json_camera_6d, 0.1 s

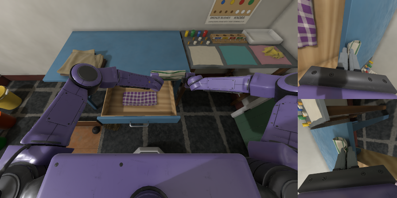R 260 -152 789, 0 -32 95, 0 95 32, 8. L 36 -151 791, 0 -31 95, 0 -95 -31, 7. Base. Head 0 60. Camera 1438, 0 -50 -87
{"right": {"position": [0.260, -0.152, 0.789], "rotation": [1.000, 0.002, 0.000, -0.002, 0.948, 0.317], "gripper": 0.008}, "left": {"position": [0.036, -0.151, 0.791], "rotation": [-1.000, -0.003, 0.003, 0.002, -0.950, -0.312], "gripper": 0.007}, "base": [0.000, 0.000, 0.000], "head": [0.000, 1.047]}

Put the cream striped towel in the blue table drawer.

{"right": {"position": [0.259, -0.160, 0.771], "rotation": [1.000, 0.001, 0.000, -0.001, 0.958, 0.288], "gripper": 0.006}, "left": {"position": [0.036, -0.159, 0.772], "rotation": [-1.000, 0.002, 0.000, -0.002, -0.962, -0.274], "gripper": 0.008}, "base": [0.000, 0.000, 0.000], "head": [0.000, 1.047]}
